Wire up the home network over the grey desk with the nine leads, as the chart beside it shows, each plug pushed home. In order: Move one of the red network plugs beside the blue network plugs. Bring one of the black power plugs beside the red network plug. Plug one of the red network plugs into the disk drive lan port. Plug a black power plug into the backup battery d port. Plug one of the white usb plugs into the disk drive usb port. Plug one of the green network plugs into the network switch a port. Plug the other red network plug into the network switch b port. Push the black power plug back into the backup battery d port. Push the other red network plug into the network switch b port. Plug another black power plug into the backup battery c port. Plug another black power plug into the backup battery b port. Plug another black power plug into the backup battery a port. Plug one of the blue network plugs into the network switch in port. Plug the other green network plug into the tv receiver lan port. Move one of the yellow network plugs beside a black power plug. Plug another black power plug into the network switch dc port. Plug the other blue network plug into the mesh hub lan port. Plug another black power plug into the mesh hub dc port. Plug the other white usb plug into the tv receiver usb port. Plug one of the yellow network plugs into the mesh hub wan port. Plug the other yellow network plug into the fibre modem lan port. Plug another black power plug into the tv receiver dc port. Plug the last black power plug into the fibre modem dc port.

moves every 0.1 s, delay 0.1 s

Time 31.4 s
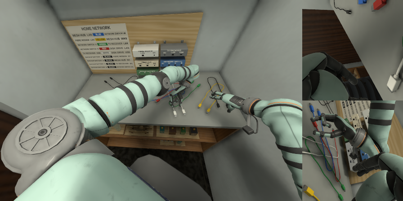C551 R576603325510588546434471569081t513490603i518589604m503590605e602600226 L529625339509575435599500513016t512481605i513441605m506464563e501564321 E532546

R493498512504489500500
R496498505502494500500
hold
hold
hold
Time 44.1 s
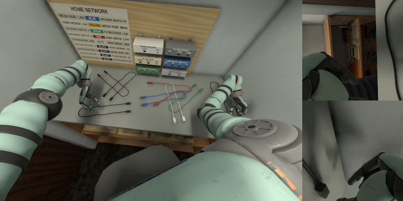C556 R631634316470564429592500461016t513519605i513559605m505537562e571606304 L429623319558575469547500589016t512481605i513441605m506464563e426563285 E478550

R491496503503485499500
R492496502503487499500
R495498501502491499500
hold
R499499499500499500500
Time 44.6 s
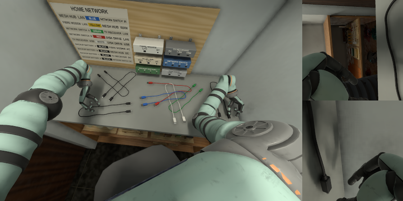C556 R629633318488568428598499483016t513519605i513559605m505537562e566613296 L429623319558575469547500589016t512481605i513441605m506464563e427563285 E478550

hold
hold
R499508500
R500517502500501501500
R501517501
R500514500501501500500
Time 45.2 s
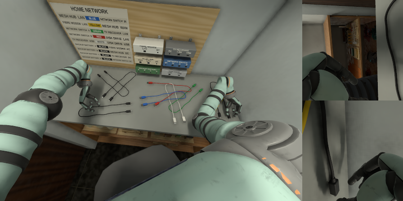C556 R629637319487568428598500482016t513519605i513559605m505537562e566613296 L429623319558575469547500589016t512481605i513441605m506464563e427563285 E478550

R499507499
hold
hold
hold
R499500499500499500500t501503500i500498500
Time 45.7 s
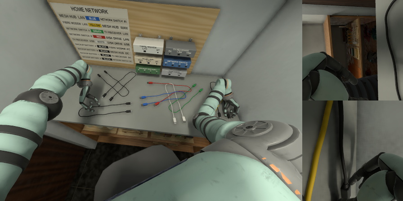C556 R629641319487568428598500481016t512520605i512560605m505537562e567613296 L429623319558575469547500589016t512481605i513441605m506464563e427563285 E478550

Rt501506500i500496500
R500500499500499501500
R500500499t502506500i501494500
Rt501505500i501494500
R499501499501500500500t501505500i501493500
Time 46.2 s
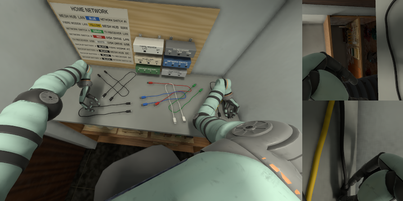C556 R629641319487568428599500483010t512525605i512559606m505537562e567613296 L429623319558575469547500589016t512481605i513441605m506464563e427563285 E478550

Rt501506500i501492500
R499499499t501506500i501490499
R497491499t501506500i502488499
R494482501500499501500t501506500i502489499
R488473504500493500500t501505498i501494498
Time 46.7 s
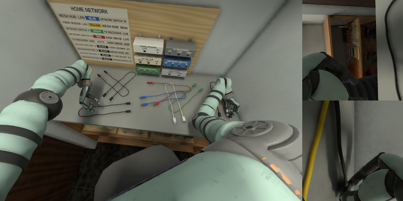C556 R628639319487568428599500483001t512530606i513552607m505537562e566613296 L429623319558575469547500589016t512481605i513441605m506464563e426563285 E478550

R481469507500486500500t501510496i501491497m500500498e489506493
R475472510500480500500t502514494i502488495m500500497e489509486
R471477512500476500500e488511483
R468483513499474500500m500500497
R465488514499473500500t501511496i502487495
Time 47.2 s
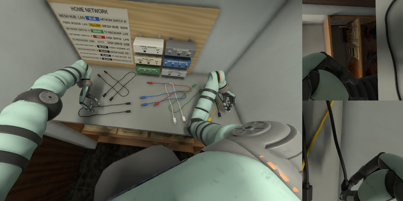C556 R617625325513569429598500518000t513532604i514551606m505537560e560617290 L429623319558575469547500588016t512481605i513441605m506464563e427563285 E478550

R461493514500474500500
R459496513500474500500m500500497
R459498513500473500500
R459498514500473500500e501506482
R460498513499474501500i501488496m500500498e504504485
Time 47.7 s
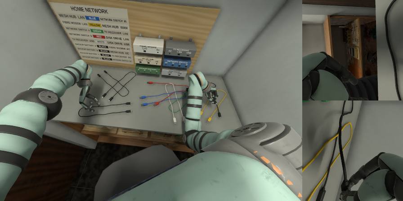C556 R596623334547568445576499564000t513532604i514551606m505537556e555622278 L429623319558575469547500588016t512481605i513441605m506464563e427563285 E478550

R460499513500474501500
R460499513500473500500m500500498
R460498513500473500500
R460498513500473501500
R461498513500473501500e514500500
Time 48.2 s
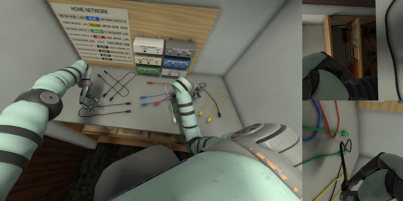C556 R574623343569568475535500594000t513532604i513551606m505537553e558624271 L429623319558575469547500589016t512481605i513441605m506464563e427563285 E478550

R461498513500473501500e519498504
R461499513500473500500e521496507
R462499513500473500500e520495509
R462499512500473501500e519494512
R462498512500472501500
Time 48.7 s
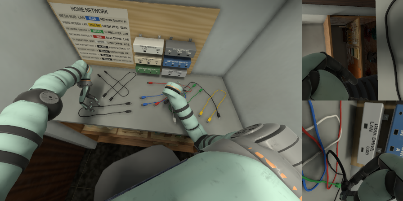C556 R553622352573568512484500599000t513532604i513551606m505537553e567623273 L429623319558575469547500589016t512481605i513441605m506464563e427563285 E478550

R463498513500472501500
R463498513500473501500
R463498513500473501500
R463499513500472501500
R463499514500472501500
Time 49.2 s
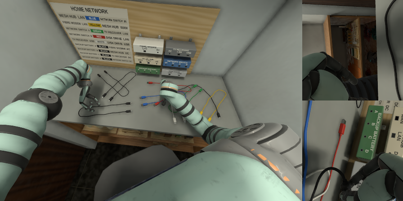C556 R531622361557568546437500578000t513532604i513551606m505537553e576618282 L429623319558575469547500589016t512481605i513441605m506464563e427563285 E478550

R464498514500472500500
R466498514499472500500
R468498516499472501500
R470499517500473501500
R473501519500474501500
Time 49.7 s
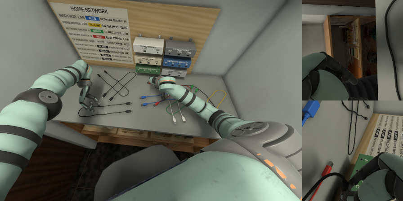C556 R511622371527568568407501536000t512532604i513551606m505537553e583607296 L429623319558575469547500589016t512481605i513441605m506464563e427563285 E478550

R478504521499478501500
R489508521500487501500
R497511519500494501500
R501511516
R501509512
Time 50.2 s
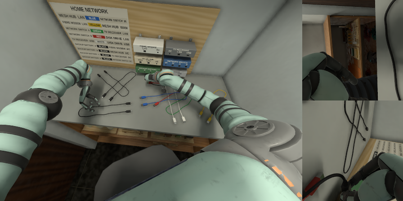C556 R503627382508568573401500510000t512532604i513551606m505537553e583597307 L429623319558575469547500589016t512481605i513441605m506464563e427563285 E478550

R500504506
hold
hold
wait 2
Rt503512496
R500498498
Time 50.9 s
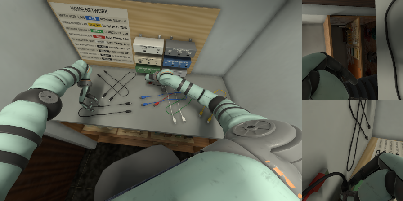C556 R503629385507568573401500510000t512532604i513551606m505537553e582596308 L429623319558575469547500589016t512481605i513441605m506464563e427563285 E478550

hold
hold
hold
hold
hold
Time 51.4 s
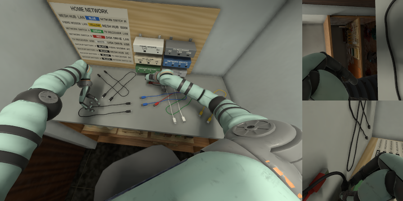C556 R503629384507568573401500510000t512531605i513551606m505537553e582596308 L429623319558575469547500589016t512481605i513441605m506464563e427563285 E478550

hold
hold
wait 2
R500498502498500500500
R501498506495500501500
R502498507495500501500
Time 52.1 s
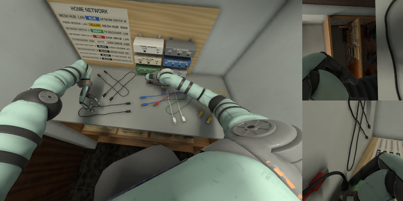C556 R504629386507570571401500510000t513531605i513551606m505537553e582596309 L429623319558575469547500589016t512481605i513441605m506464563e427563285 E478550

R502497508495499500500
R502497508494499500500
R501496507495500501500
R501496506497500501500
R501497505
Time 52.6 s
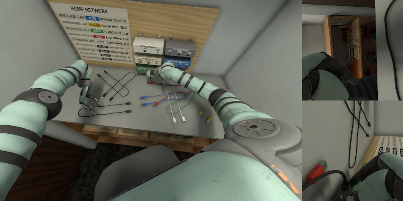C556 R505629390506577564400499510000t513531605i513551606m505537553e581590314 L429623319558575469547500589016t512481605i513441605m506464563e427563285 E478550

R500498503
R501499503
R501499504
R501499505
R501500505
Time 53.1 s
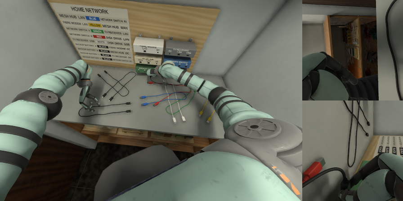C556 R505628392505577563400499509000t515531605i513551606m505537553e580589316 L429623319558575470547500589016t512481605i513441605m506464563e427563285 E478550

R501500503
hold
hold
Rt499512496
hold
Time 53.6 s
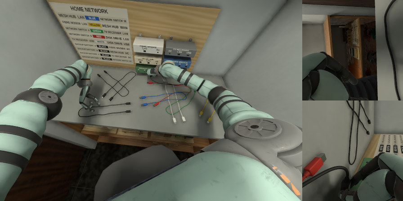C556 R505629393505577563400499509000t515531605i513551606m505537553e580588315 L429623319558575469547500589016t512481605i513441605m506464563e427563285 E478550

hold
hold
hold
hold
hold
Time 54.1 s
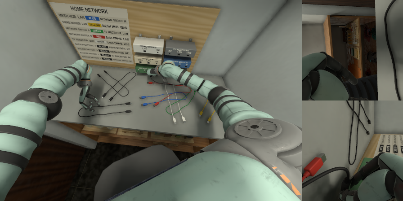C556 R505629393505577563400499509000t514531605i513551606m505537553e580588316 L429623319558575469547500589016t512481605i513441605m506464563e427563285 E478550

hold
hold
hold
R499497499
hold
R499497495t499513495
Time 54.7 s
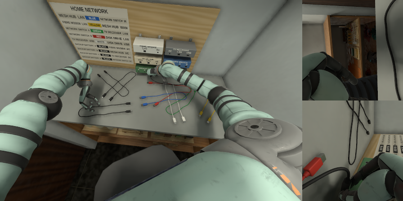C556 R505629393505577563400499509000t514531605i513551606m505537553e580588316 L429623319558575469547500589016t512481605i513441605m506464563e427563285 E478550

R499497491
R499498489
R499499489
R499498493
R499498497
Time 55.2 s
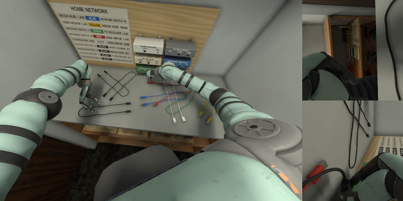C556 R505629389505577564400499509000t512532604i513551606m505537553e581589314 L429623319558575469547500589016t512481605i513441605m506464563e427563285 E478550

hold
hold
hold
hold
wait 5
R499498502502501499500
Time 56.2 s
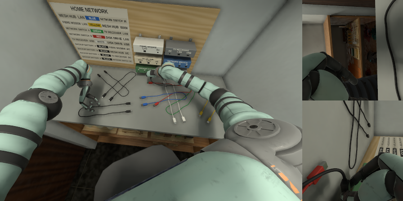C556 R505629389505577563400499509000t511532604i513551606m505537553e581589314 L429623319558575469547500589016t512481605i513441605m506464563e427563285 E478550

R498498505503501499500
R499498506
R500498505t503512496
R500497503
R500498503
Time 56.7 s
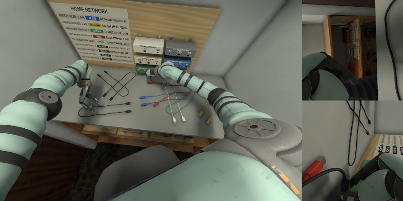C556 R505629392507576565401500510000t512532604i513551606m505537553e580589315 L429623319558575469547500589016t512481605i513441605m506464563e427563285 E478550

R501499504
R501500504
R501500505
R501499504
Rt499513496i502489497
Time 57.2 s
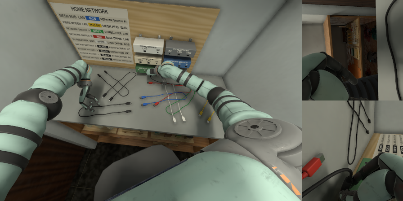C556 R505629394507576565401500510000t514531605i513551606m505537553e579589316 L429623319558575469547500589016t512481605i513441605m506464563e427563285 E478550

hold
hold
hold
hold
hold
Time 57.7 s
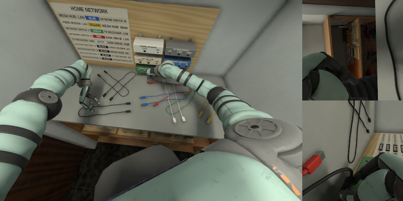C556 R505629394507576565401500510000t514532605i514551606m505537553e579589316 L429623319558575469547500589016t512481605i513441605m506464563e427563285 E478550

hold
hold
R499497495
R498497491
R498498489
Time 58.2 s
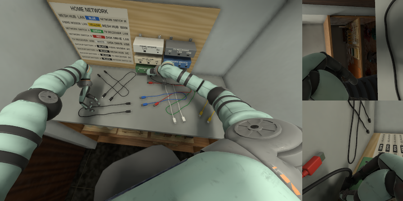C556 R505629393507576565401500510000t513532605i514552606m505537553e579589315 L429623319558575469547500589016t512481605i513441605m506464563e427563285 E478550

R499498489501500499500
R499498493
hold
hold
hold
R501498498502500500500
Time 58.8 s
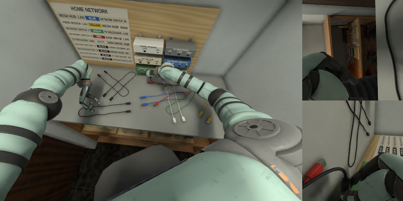C556 R504629390507575566401501510000t512532605i514552606m505537553e580590314 L429623319558575469547500589016t512481605i513441605m506464563e427563285 E478550

R502498499505501500500
R502499500506501500500
R501499500506501500500
R501499502504500499500
R500498504
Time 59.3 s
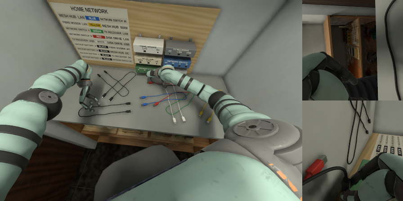C556 R505629391508570571401500511000t512532605i514552606m505537553e581593312 L429623319558575469547500589016t512481605i513441605m506464563e427563285 E478550

R500498504
R500498502
R501498503
R501499504
R501500504
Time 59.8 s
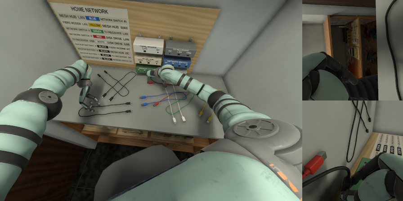C556 R505628393508569572401500511000t513532605i514552606m505537553e580592313 L429623319558575470547500589016t512481605i513441605m506464563e427563285 E478550

R501499504t502512496i501487496
hold
hold
hold
R500497500
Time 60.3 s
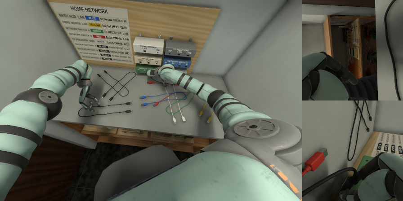C556 R506629394508569572401500511000t513532605i513551606m505537553e580591313 L429623319558575469547500589016t512481605i513441605m506464563e427563285 E478550

hold
hold
hold
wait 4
R500497497
R499497493
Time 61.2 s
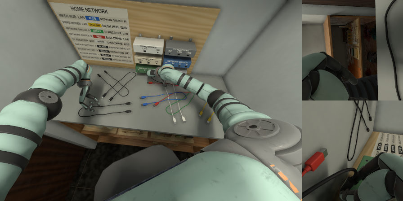C556 R506629394508569572401500511000t514532605i513551606m505537553e580591313 L429623319558575469547500589016t512481605i513441605m506464563e427563285 E478550

R499497489
R499497489
R499498493
hold
hold
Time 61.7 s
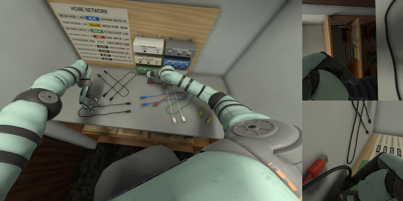C556 R505628391508569572401500511000t513532605i513551606m505537553e581593312 L429623319558575469547500589016t512481605i513441605m506464563e427563285 E478550

hold
hold
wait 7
R498496488
R497494477
R497492468
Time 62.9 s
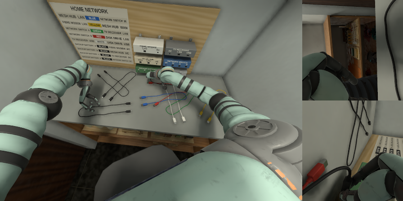C556 R505628387508569572401500511000t513532605i513551606m505537553e582594310 L429623319558575469547500589016t512481605i513441605m506464563e427563285 E478550

R496491460500498500500
R496492456500491500500
R497493456500484500500
R498495461499478500500
R498497466499474500500
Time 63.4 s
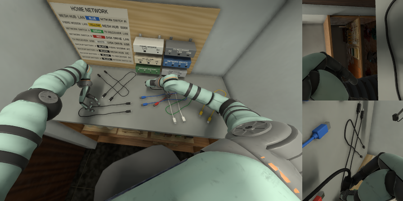C556 R503624365495568573400500493000t513532605i513551606m505537553e592595304 L429623319558575469547500589016t512481605i513441605m506464563e427563285 E478550

R499498469499473500500
R500498470498473500500
R500497470498473500500
R501497471499474499500
R500497472499474499500
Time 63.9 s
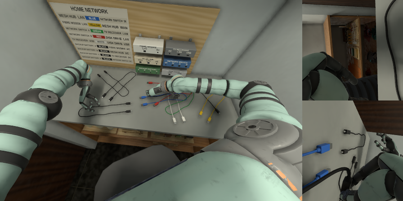C556 R502624348462570561416501446000t513532605i513551606m505537553e602573310 L429623319558575469547500589016t512481605i513441605m506464563e427563285 E478550

R498496471499473500500
R498498471499473500500e496510499
R498501473499473500500e493510502
R498505475499473500500e489512505
R498509477499473500500t501513495i502488496
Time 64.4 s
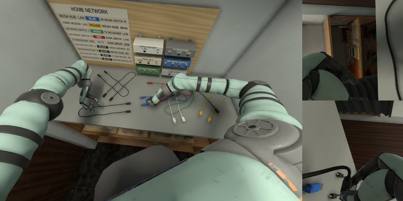C556 R500625332438571534453500412000t513532605i513551606m505537553e601573310 L429623319558575469547500589016t512481605i513441605m506464563e427563285 E478550

R497513478499473499500
R497516479500474499500
R498516480500475499500
R498515482500478499500
R498515488500485499500
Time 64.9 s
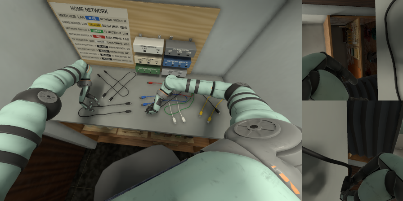C556 R500633319430571500500500400000t512532605i513551606m505537553e592580313 L429623319558575469547500589016t512481605i513441605m506464563e426562285 E478550

R499516493500492499500
R499514496
R499511498
R500505499
hold
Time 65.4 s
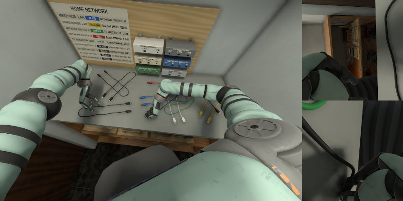C556 R499641317430571492511500401000t511532605i513551606m505537553e587585314 L429623319558575469547500589016t512481605i513441605m506464563e426562285 E478550

hold
hold
hold
hold
Rt502510497i501491497
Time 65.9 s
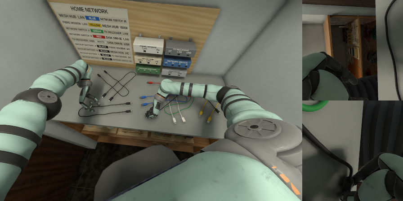C556 R499641317431572492511500401000t511532604i513551606m505537553e587585314 L429623319558575469547500589016t512481605i513441605m506464563e426562285 E478550

Rt501503499i501497499
Rt500499500i500501500
Rt500499500i500501500
Rt500499500i500502500
Rt500498500i499503500
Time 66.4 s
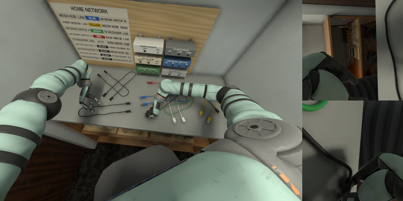C556 R499641317431572492511500401002t511529605i513551606m505537553e587585314 L429623319558575469547500589016t512481605i513441605m506464563e426562285 E478550

Rt501494500i500507500m500500501
Rt502489499i500512500m500499504
Rt502491500i500513500
R500501498t501495500i500512500m500500506
hold
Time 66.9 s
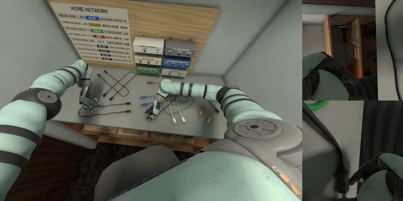C556 R499641317431572492511500401016t512520604i512560605m505536557e587585314 L429623319558575469547500589016t512481605i513441605m506464563e426562285 E478550

Rt502498500m500500504
R499499499t502499500m500500503
R499491499t502500500i501497501e500493504
R500482499t501500500
R500478499i500496500
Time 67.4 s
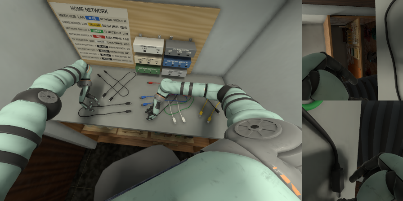C556 R499639317431572492511500401019t513519604i513564605m505536562e587584315 L429623319558575469547500588016t512481605i513441605m506464563e427562285 E478550

R500480499t500502500
R499488499t500507499i500495499m500500499
Rt500501500i500499500m501500500
Rt500503499i500495499m500500499
Rt500496501i500500501m500500501
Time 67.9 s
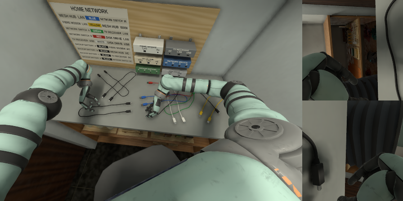C556 R499633317431572492511500401013t513523604i513559605m506536562e589580316 L429623319558575469547500589016t512481605i513441605m506464563e427562285 E478550

hold
R498496500500502500500
R494491506500508500500t500499500
R489484515500516501500
R485476523500523502500
R482466530498530504500
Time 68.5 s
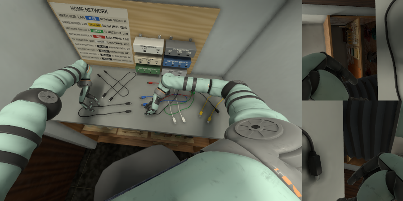C556 R497629321430572501498500400016t513520605i513559606m505536563e590579316 L429623319558575469547500589016t512481605i513441605m506464563e427562285 E478550

R481454537496536508500e511486499
R482442542494539513500
R486430545492540519500
R492419543491539525500
R499411538490536531500
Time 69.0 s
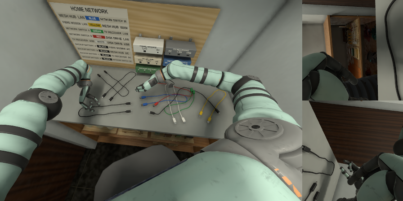C556 R487602344433561542437483424016t513520605i513559606m505536563e596571315 L429623319558575469547500589016t512481605i513441605m506464563e427563285 E478550

R505406530490530535500
R512406520491523537500
R516410510493517538500e510492493
R519418501494511536500e507492495
R519431494496505532500e505495496
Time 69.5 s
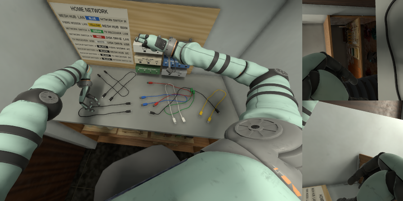C556 R492551360433529568437429469016t513520605i513559606m505536563e604560312 L429623319558575469546500589016t512481605i513441605m506464563e427563285 E478550

R516446492498502526500e503498498
R512461492499501519500e501500499
R507478494500500511500e500502500
R502490496
hold
